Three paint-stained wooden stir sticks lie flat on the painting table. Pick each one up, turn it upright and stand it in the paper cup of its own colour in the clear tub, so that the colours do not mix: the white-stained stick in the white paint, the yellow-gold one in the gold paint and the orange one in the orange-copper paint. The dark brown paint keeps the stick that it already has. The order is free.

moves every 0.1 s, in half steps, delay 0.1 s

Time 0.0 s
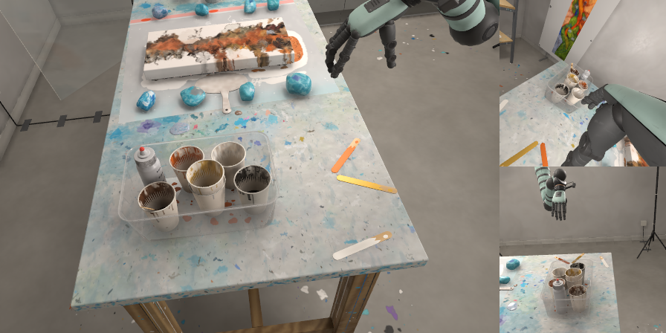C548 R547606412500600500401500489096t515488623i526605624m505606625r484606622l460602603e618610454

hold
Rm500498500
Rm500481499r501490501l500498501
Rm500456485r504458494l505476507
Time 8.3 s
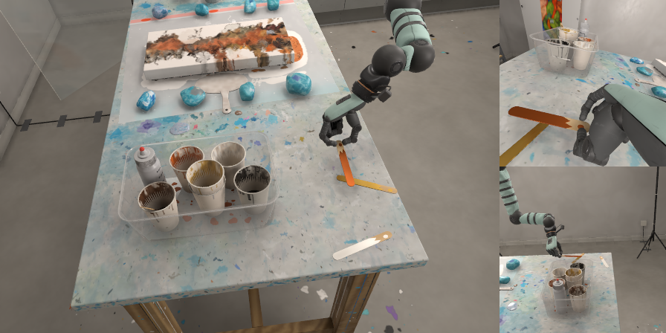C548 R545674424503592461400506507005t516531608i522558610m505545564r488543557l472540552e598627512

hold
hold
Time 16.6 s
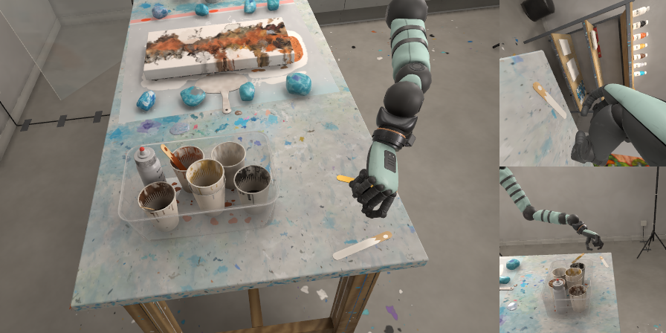C548 R547664368439578484516493402014t516526609i523567609m505543574r489540566l473537559e590616481

R561550475499486492500
R541542484499490494500
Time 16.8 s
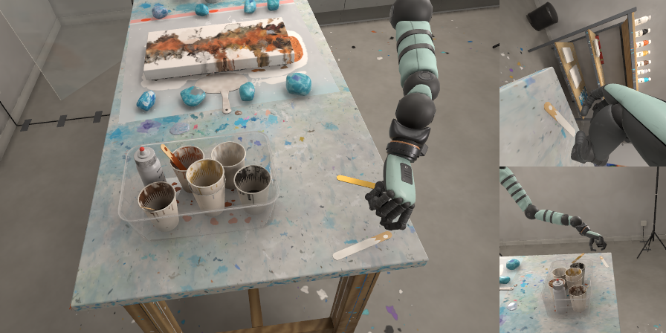C548 R556670363443580480522492403014t516526609i523567610m505543574r489540566l473537559e592615479

R522524492
hold
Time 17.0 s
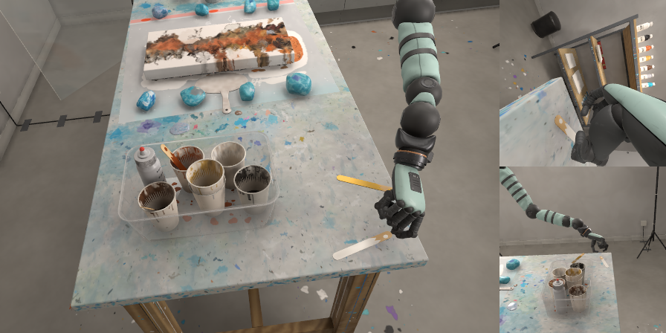C548 R560674362445581479525491403014t516526609i523567610m505543574r489540566l473537559e592614477

hold
hold
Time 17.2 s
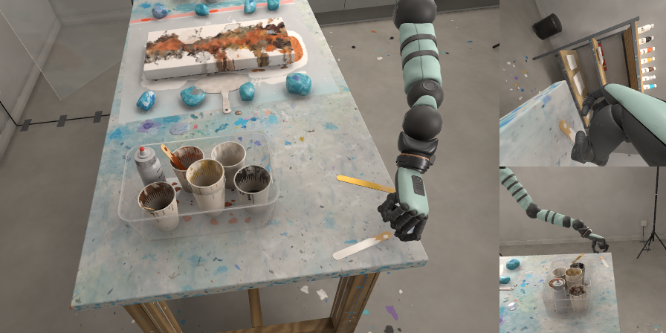C548 R562676361446581478526491404014t516526609i523567610m505543574r489540566l473537559e593614477

R497512500
R497524500500498497500
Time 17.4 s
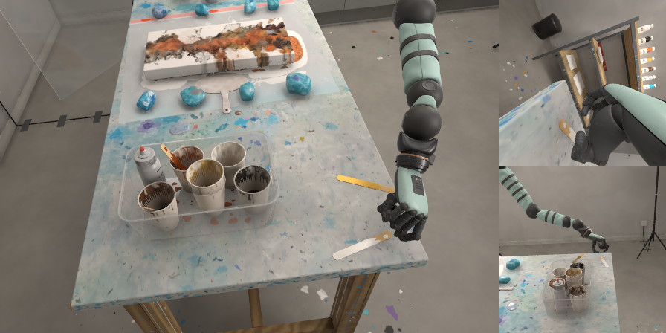C548 R562676361446581478526491404014t516526609i523567609m505543574r489540566l473537559e592614477

R497528500
R497528500t500501500i500498500
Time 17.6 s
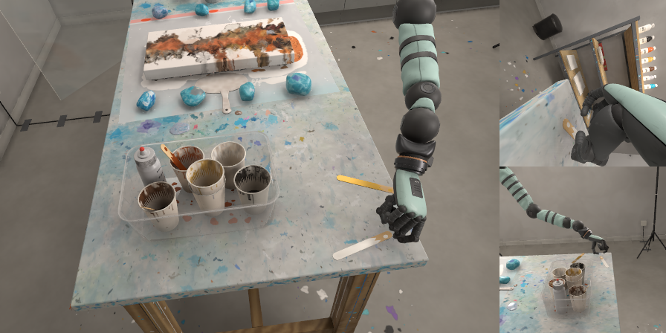C548 R562678361446581478526491404014t516526609i523567610m505543574r489540566l473537559e592613476

R498524499t500504500i500495500
R499520502
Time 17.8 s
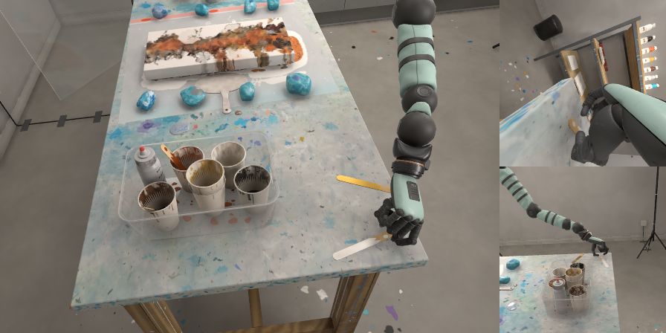C548 R562682361447582477527491404014t516526609i523567609m505543574r489540566l473537559e591613475

R500512500t500504500i500495500
R500504500i500495500
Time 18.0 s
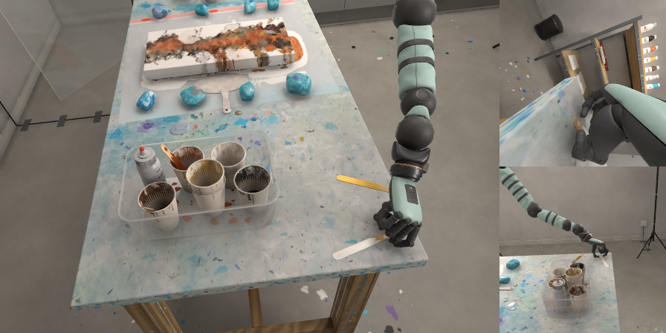C548 R561683361447582477527491404011t516528609i522564610m505543574r489540566l473537559e591612474

Rt500502500
Rt500502500i500495501
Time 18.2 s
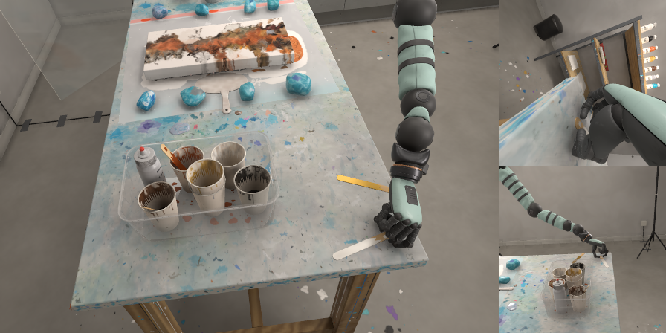C548 R561684361447582477527490404006t516530609i522561609m505543574r489540566l473537559e591612474

Rt500503500i500496501
Rt500499499i500499500
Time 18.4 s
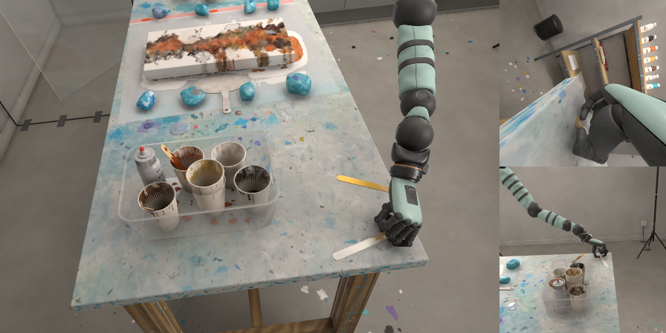C548 R561684361447582477527490404005t516531609i522559609m505543574r489540566l473537559e591612474

Rt501504498i500498498m500500499r500500499
Rt501507496i500495496m500500497r500500497l500500498
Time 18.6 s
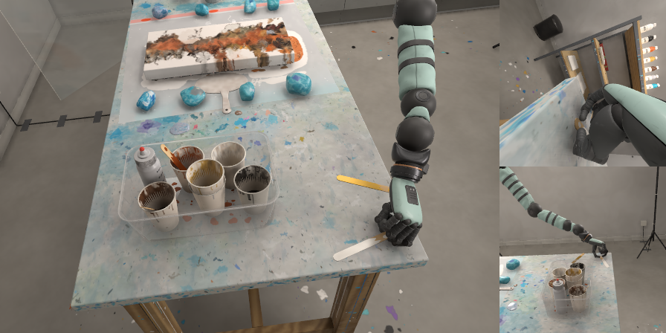C548 R562684361447582477527490404004t515531610i522558610m505543574r489540566l473537559e591612474

R500500503t501510496i499492496
R500488503t501509496m500500497r500500497l500500497
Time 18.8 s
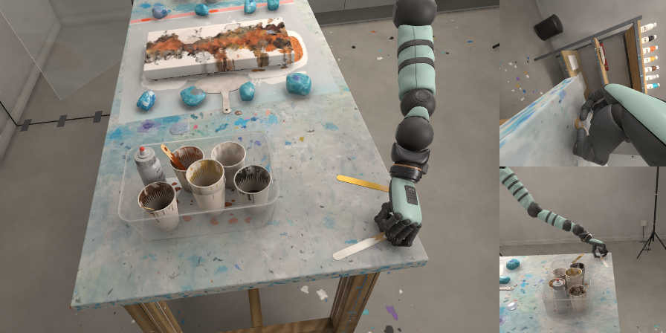C548 R561684361447582477526490404004t516531608i522558609m505543573r489540565l473537559e591612474

R497472503500502497500m500500497r500500497
R489454504496508489500t502506498i500495498m500500497l500500498
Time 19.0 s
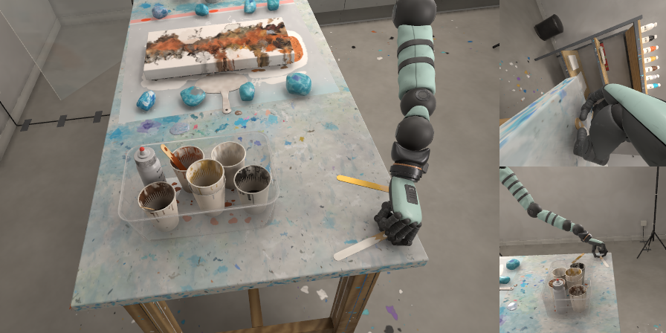C548 R561684361447582477526491404004t515531608i522558609m505543571r489540563l473537557e591612474

R482444506497514482500t502505498i500496498m500500497r500500497l500500498
R480444509495516481500m500500497r500500497l500500498
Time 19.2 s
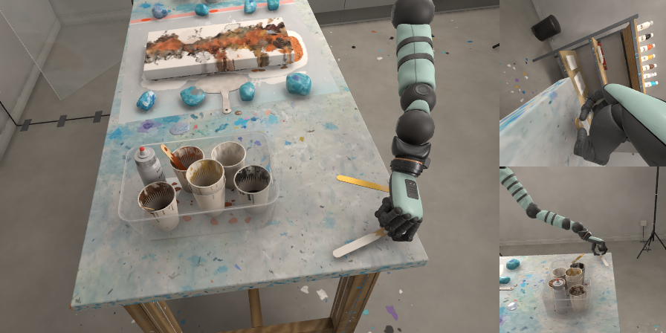C548 R561678362449583478524488404004t515531608i522558610m505543569r489540561l473537556e591614477

R480452509495512483500m500500497l500501498
R485474509498506490500m500501498r500501498
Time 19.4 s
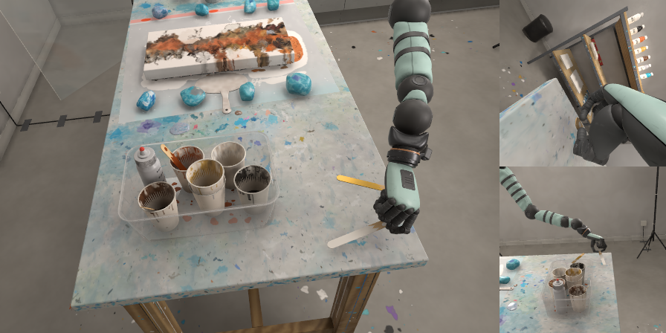C548 R559673362453586479518486403004t516531609i522558610m505543567r489540560l473537555e590615479

hold
R503500500
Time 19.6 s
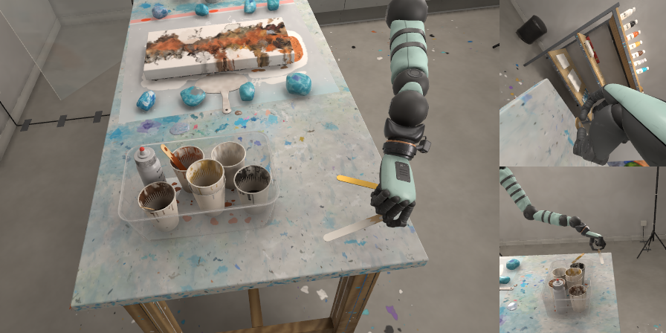C548 R557669364458588479513484402004t516531609i522558610m505544565r488541558l473538553e589616481

Rr500501499l500501499
R497496500500502500500
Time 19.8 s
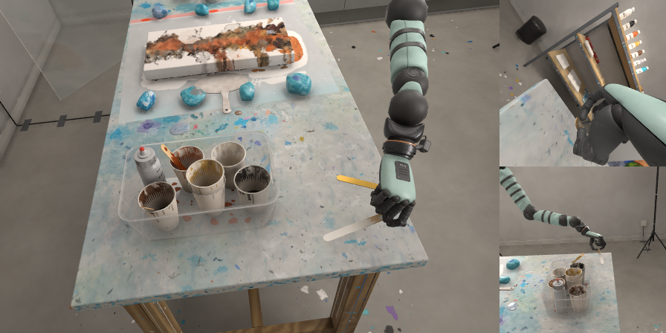C548 R557669364458588479513484402005t516531609i522558610m505544565r488541558l473538553e589616481

R488478506498504493500
R476456514496508486500
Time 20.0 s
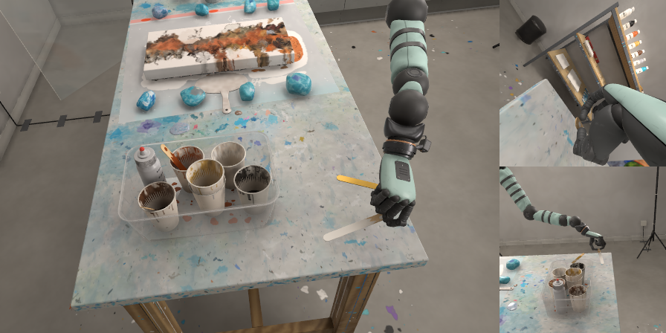C548 R557668364458588480513484402005t516531609i522558610m505544565r488542557l473539552e589616481

R460432524494514479500
R455416530493516474500
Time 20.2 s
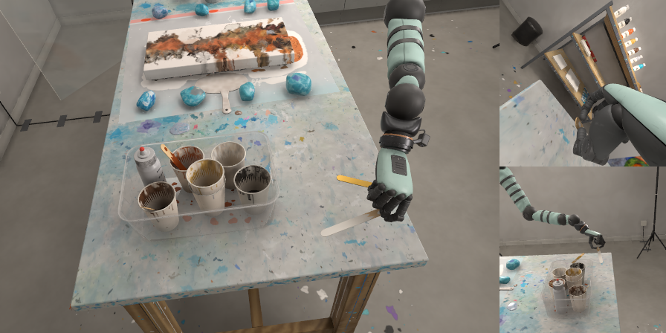C548 R554664365462590479509481402005t516531609i522558610m505544565r488542557l472539552e588617483

R448410535493516471500i500495497m500500499
R444410537491518470500t501506498i500494496l500501499
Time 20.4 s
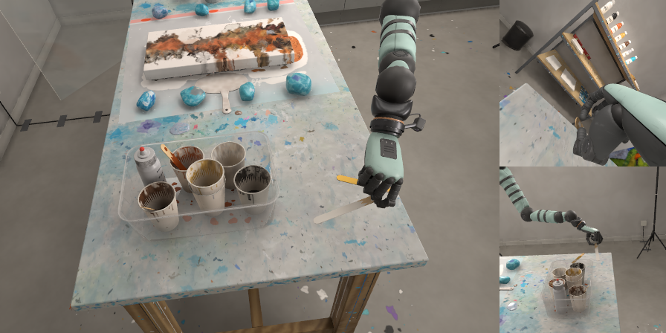C548 R550655368470593479501478402005t516531609i522558610m505544565r488542557l472539552e585618485

R441412537490520471500i500493496m500500498r500501499
R436418538492522472500t501508497i499492496
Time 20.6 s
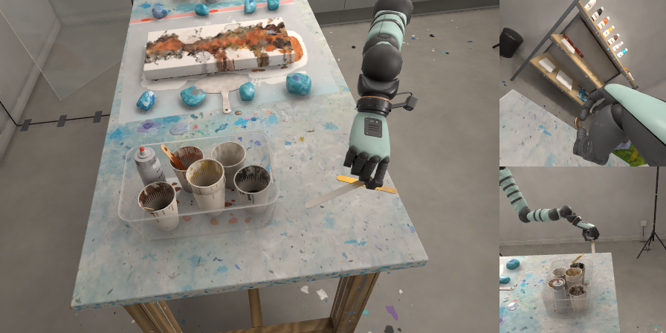C548 R546647372476595478494476403005t516531609i522558610m505544565r488542557l472539552e582618487

R432430540492522472500t501509496i499492495
R427440539493522471500t501510495i499491495
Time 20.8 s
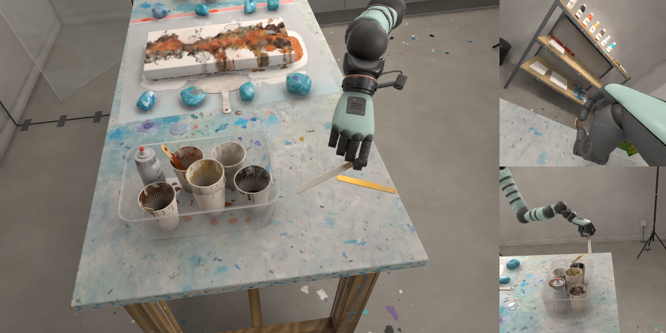C548 R538636377487596475481473406005t515531609i522557609m505544563r488543556l472540551e577617488

R422454539494522469500m500501500
R414462539494522469500t502510495
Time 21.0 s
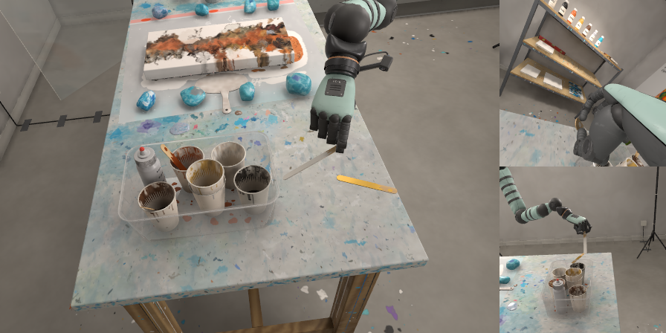C548 R530629381495596473470473408005t515531609i522557609m505544563r488543556l472540551e571615488

R412474542494522469500t503509496i500492496
R410482540495520468500t503506497i500495497l500500499
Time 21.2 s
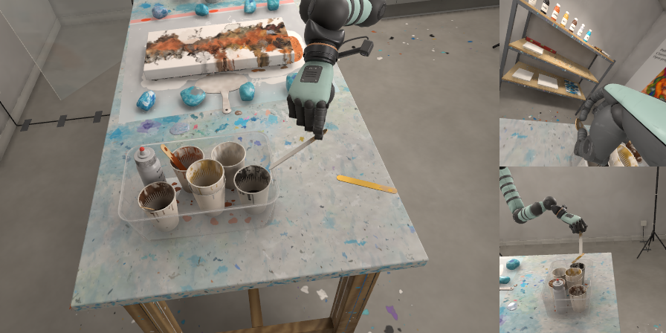C548 R521625385503596471460474412005t514531609i522557609m505545563r488543556l472540551e563612488

R410488540494520467500t503505498i500496498
R407490541494520467500t502505498m500499501r500500501l500500501
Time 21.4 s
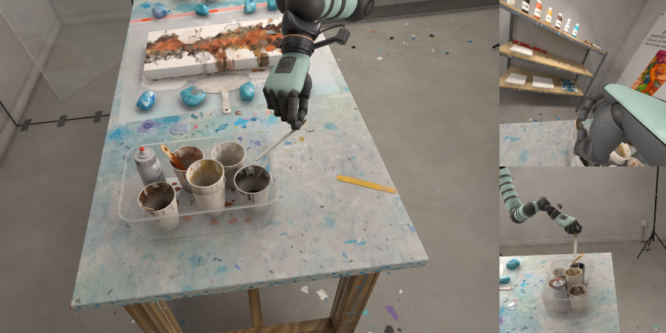C548 R511623390512594468450478416005t515531609i522557610m505545563r488543556l472540551e555609488

R411496543495518468500l500500501
R413498540494518469500r500499501
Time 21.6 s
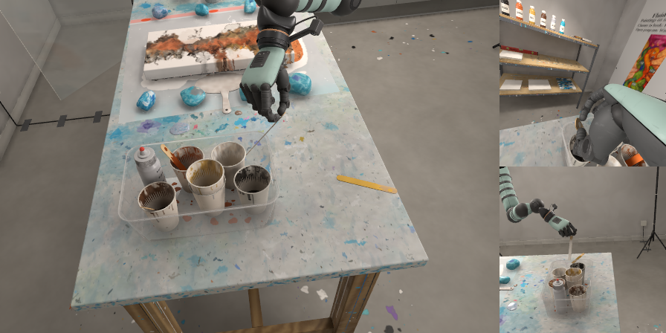C548 R502622394521591465441483421005t516531609i522558610m505545563r488543556l472540551e548605490

R431502534495516475500
R450504526497512482500
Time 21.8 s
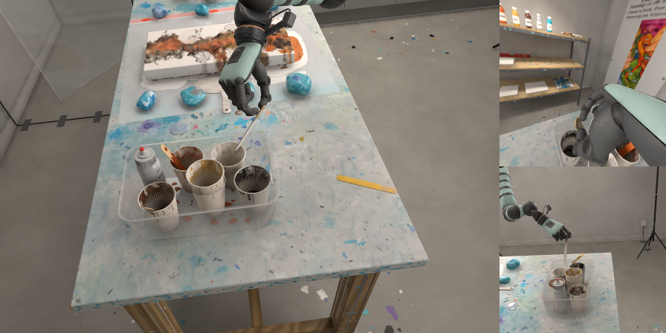C548 R492621399529587461434489425005t516531609i522558610m505544564r488543557l472540552e541600492

R474504513499508492500
R492500504
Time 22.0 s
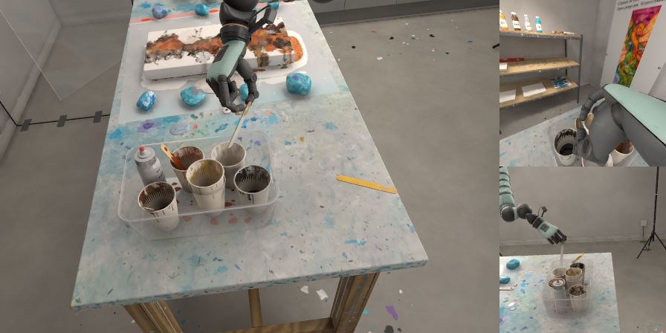C548 R486621402534584458430493429005t516531609i522558610m505544564r488542557l472540552e537598493

hold
R500500500
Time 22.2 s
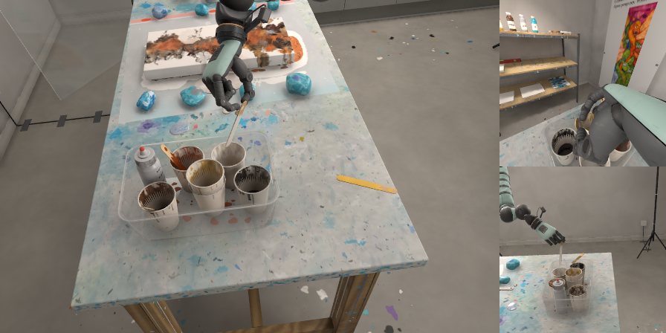C548 R485621402534584458429493430005t516531609i522558610m505544564r488542557l472540552e537598493

R500504500
R500518497
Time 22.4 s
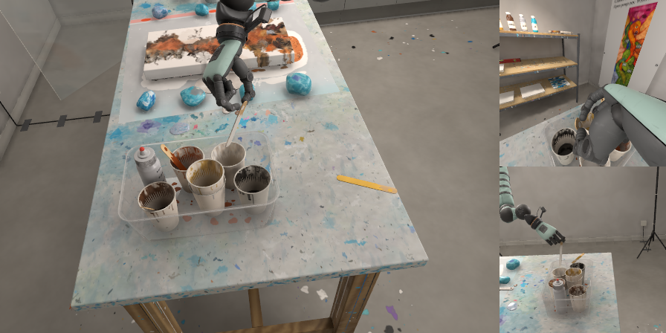C548 R485621402534584458429493430005t516531609i522558610m505544564r488542557l472540552e537598493

R498536493
R498556493
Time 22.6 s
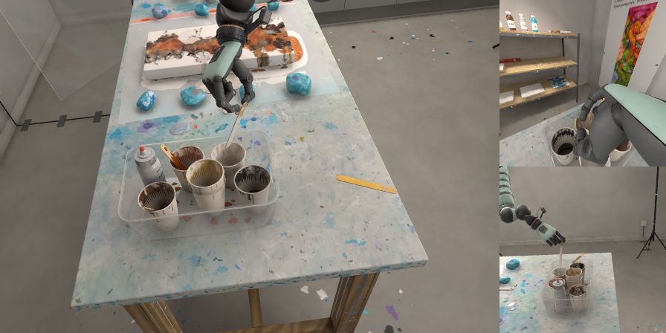C548 R485623402534584458429493430005t516531609i522558610m505544564r488542557l472540552e537598493

R495570493500500500500
R495580496i500495497
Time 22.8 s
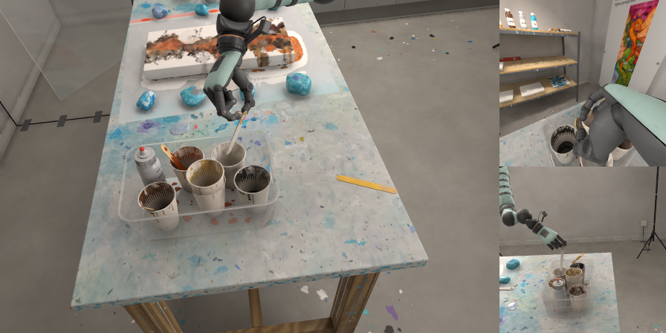C548 R485627401534584458429493430005t516531609i522558610m505544564r488542557l472540552e539600494

R494578498t501506497
R494570501t501507497i500494496m500501499r500501499
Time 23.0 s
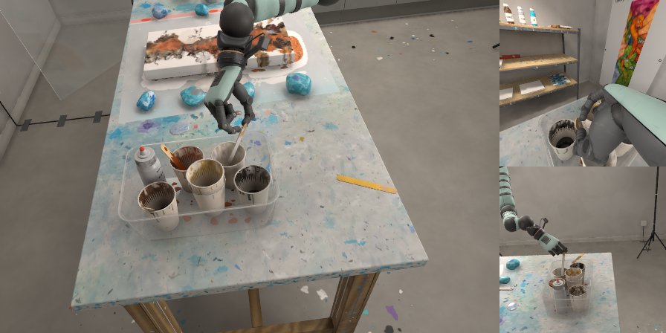C548 R484638400534584458429494430005t516531609i522558610m505544564r488542557l472540552e540601494

R493560502t501508496i499493496l500500499
R495546503t501509496i499492495
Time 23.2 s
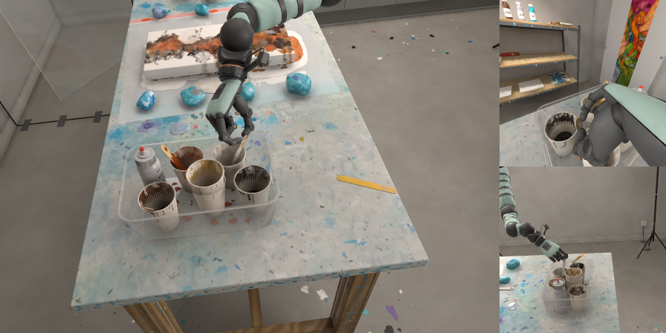C548 R484644400534584458429494430005t516531609i522558609m505544564r488542557l472540552e541602494

R496532502t501510495i499491495
R497516500t502509496i500492496
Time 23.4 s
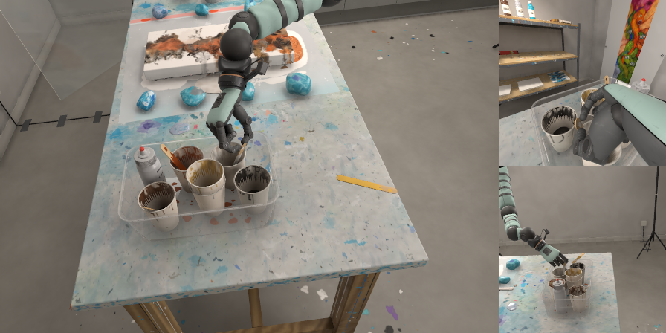C548 R483651401534584458429494430005t515531609i522558609m505545563r488543556l472540551e541602494

Rt502506497i500495497
Rt502505498i500496498
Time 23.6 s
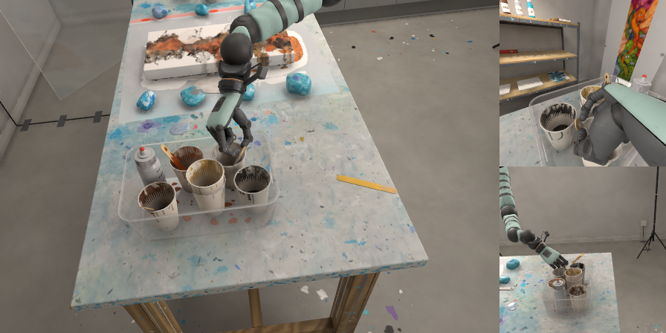C548 R483653401534584458429494430005t515531609i522558609m505545563r488543556l472540551e541601494

Rm500499501l500500501
Rt502504498i500497498
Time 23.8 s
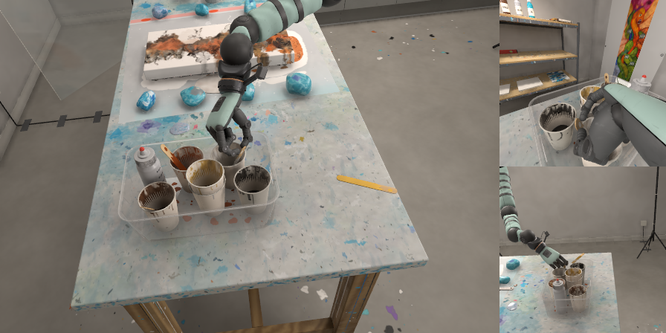C548 R483653401534584458429493430005t515531609i522558609m505545563r488543556l472540551e541601494

Rt500501499i500499499m500500501l500500501
R499500502t499500500i500501500m500501499l500500499
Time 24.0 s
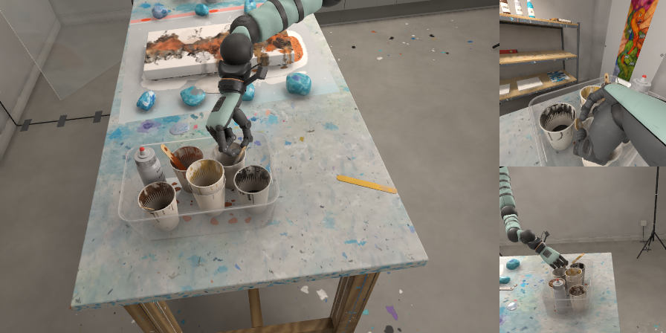C548 R483653401534584458429494430005t515531609i522558609m505545564r488543556l472540551e541601494

R497500503t499499500l500500499
Rt500498500i500501500
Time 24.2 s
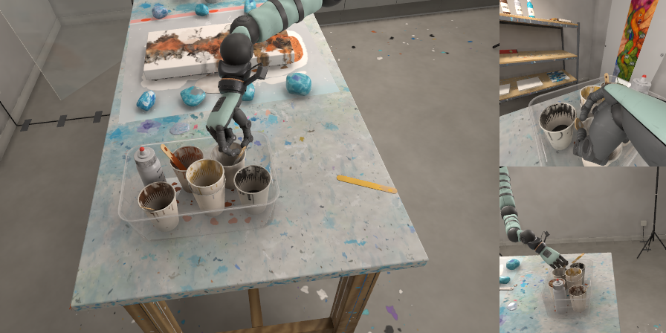C548 R483653401534584458429494430005t515531609i522558609m505545564r488543556l472540551e541601494

Rt500497500i500505500m500499504r500499503l500499503
Rt501494500i501508500m500499506r500498506l500499504
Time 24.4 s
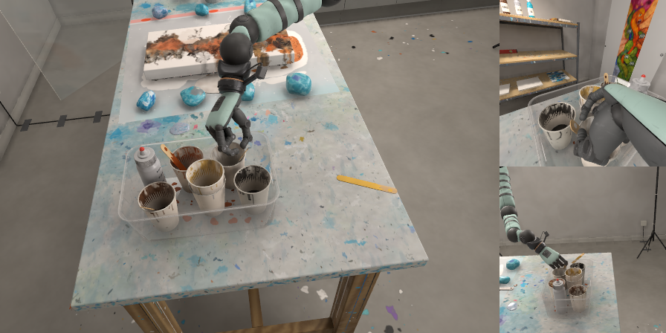C548 R482653401534584458429494430006t515530609i522558609m505545563r488543556l472540551e540601494

Rt501496500r500497507l500499504
Rm500500506r500498506l500499505
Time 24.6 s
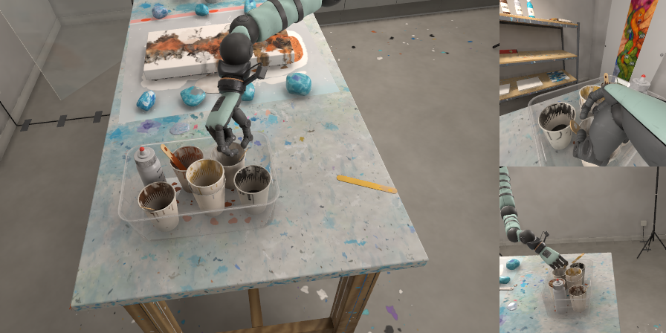C548 R482653401534584458429494430010t515528609i522562609m505544566r488542559l473539553e540601494

R501498498m500499505r500499504l500499504
R506486499503500505500m500499505l500499504
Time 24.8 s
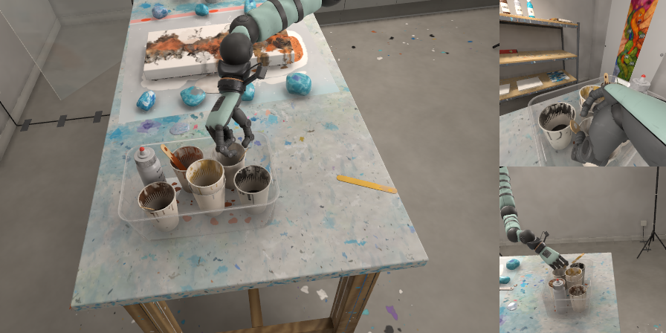C548 R482653401534584458429494430014t516526609i523566609m505544568r489540562l473539555e540601494

R514474499507500513500
R533472491511498522500r500500501
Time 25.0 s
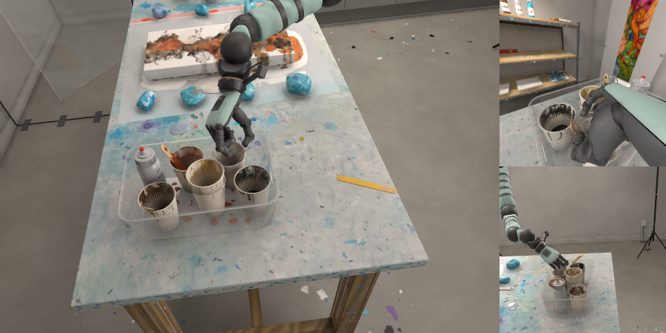C548 R483652401532585459429493430014t516525609i523566609m505543573r489540565l473538558e542602494

R552474483514498527500
R575484478517498530500
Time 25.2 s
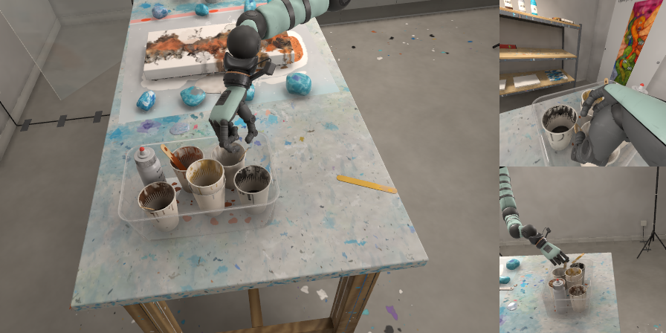C548 R485649401526589462430490429014t516525609i523566609m505543574r489540565l473538559e547606494

R590498475518496528500
R597510476517494524500
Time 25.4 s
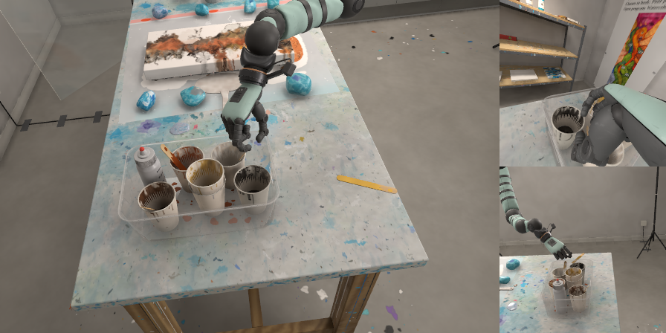C548 R490647399518592467431488428014t516525609i523566609m505543574r489540566l473538559e555611494

R596518480515494523500
R594526486515494520500
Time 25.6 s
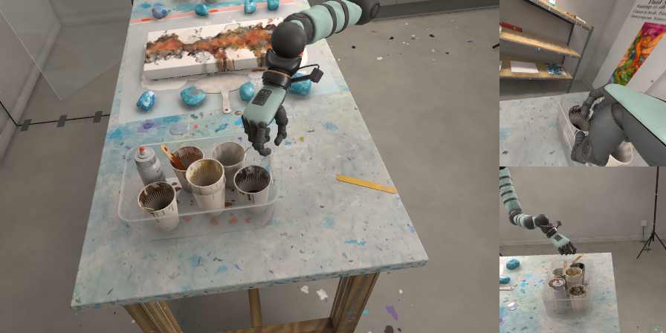C548 R503648396507596475435486425014t516525609i523566609m505543574r489540566l473538559e565616494

R591532489515494517500
R586532493515494517500
